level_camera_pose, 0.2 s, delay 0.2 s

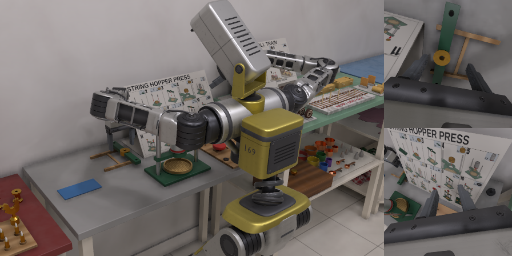R 111 597 1752, -72 67 21, 28 0 96, 42. L -258 795 1553, 0 100 0, -79 0 -62, 83. Base. Camera 854, 1 42 91, 100 -3 0
R528649688428567521528500596042 L435699638500600500421500438083 B500500500

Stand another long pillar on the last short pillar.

R542660694429567524532500595042
